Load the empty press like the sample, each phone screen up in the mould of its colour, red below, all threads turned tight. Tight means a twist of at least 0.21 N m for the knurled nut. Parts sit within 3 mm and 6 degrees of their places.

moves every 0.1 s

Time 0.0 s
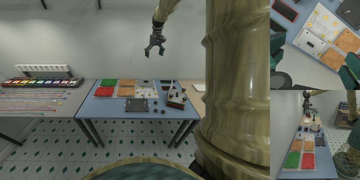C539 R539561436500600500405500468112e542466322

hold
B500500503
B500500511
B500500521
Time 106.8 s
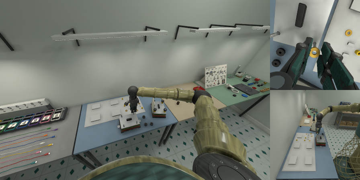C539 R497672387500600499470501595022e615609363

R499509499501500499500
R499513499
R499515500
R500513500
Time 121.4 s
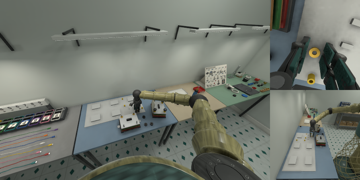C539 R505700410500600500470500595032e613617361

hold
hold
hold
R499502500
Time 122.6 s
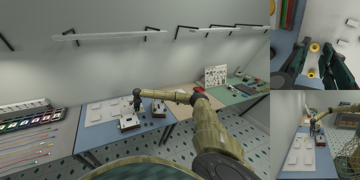C539 R505695410500600500470500595032e614615362

R501494500
R500498500
hold
hold
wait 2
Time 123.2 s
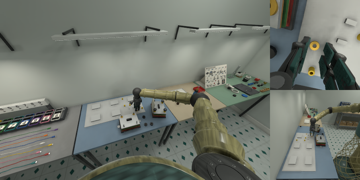C539 R505694410500600500470500595031e614614362

R498506499
R496512498
R496513498
R498511499e497507499
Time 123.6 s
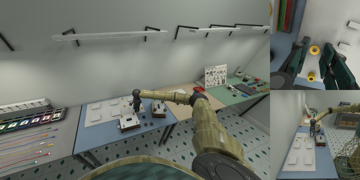C539 R504698409500600500470500595031e613615362

R500507500e499507498
R500504500
hold
R499500499
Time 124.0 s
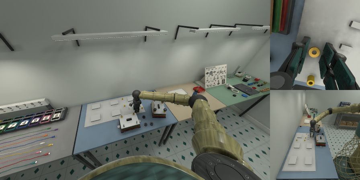C539 R504700409500600500470500595031e612617361

R499499499500500500481
hold
hold
hold
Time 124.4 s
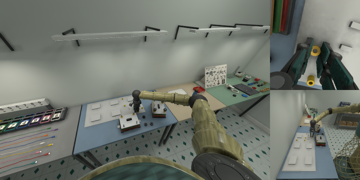C539 R504700409500600500470500595019e612617361

hold
hold
R500492499500500500490
R499483498
R496474494
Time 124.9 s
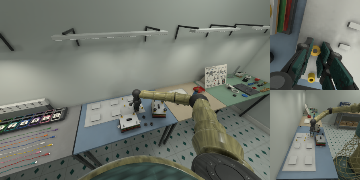C539 R504696409500600500470500595018e613616361

R494468489
R491463483e503489502
R488460477e500490503
R484462470e498491504
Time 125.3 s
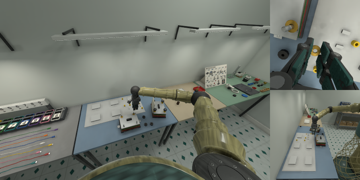C539 R500681402499600501470499595018e614610362

R481468464e494493505
R478480459e490498506
R476490456e486504506
R475497454e484509506
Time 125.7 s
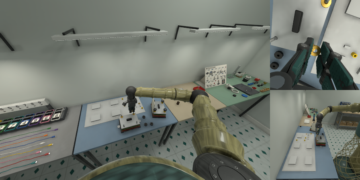C539 R492671384500600501470499595018e611610365

R475500454499500500500
R476502455
R477501457
R480500464e480511505
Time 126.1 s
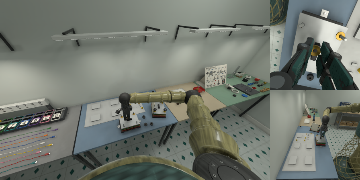C539 R481671365500600501470499595018e602613368

R484500470e483510504
R489501478e487507503
R492501485e491505502
R495500492499500500500
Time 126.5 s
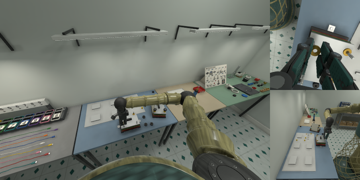C539 R476671354500600500470500595018e596616369

hold
hold
hold
hold
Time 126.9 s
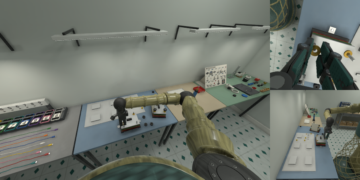C539 R476671354500600500470500596018e595617369

R502503501501500501500
R504506501501500502500
R504506500
R501505500
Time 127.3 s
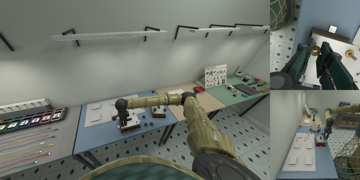C539 R477674354498600500470499596018e597617368

R499509500
R499513500
R500513500
R500510500e501507497
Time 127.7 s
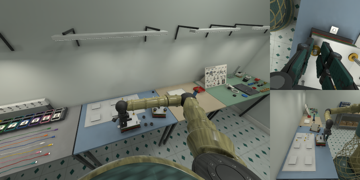C539 R477679354498600500470499596018e597619368

R500506500
hold
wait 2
R500501500
R501503500
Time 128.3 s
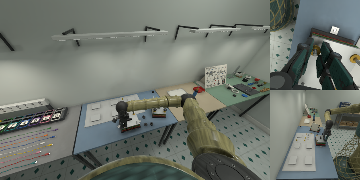C539 R477680354498600500470499595018e598620367

R500503500
hold
R498501500
R498502499
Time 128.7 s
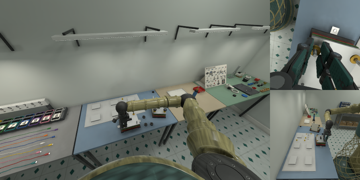C539 R477681354498600500470499596018e598621367

R500502499
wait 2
R501503500500500500500
R501505500
R501507500
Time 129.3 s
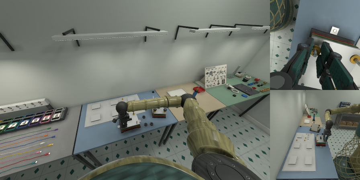C539 R477681354498600501470499596018e598621367

R500510500
R500500500
hold
hold
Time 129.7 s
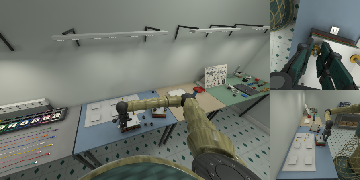C539 R477681354498600500470499596018e598620367

hold
hold
hold
R499501503
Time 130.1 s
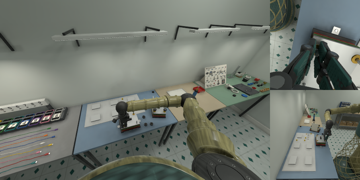C539 R477680354499600500470500595009e598620368

R499500503502501501500
hold
R499500503501500501503
hold
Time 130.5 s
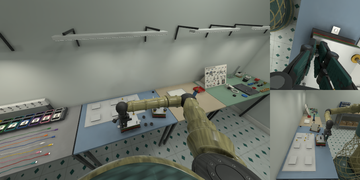C539 R477680354498600501471499596010e598620367

hold
R499500500
hold
R500497500500500500520
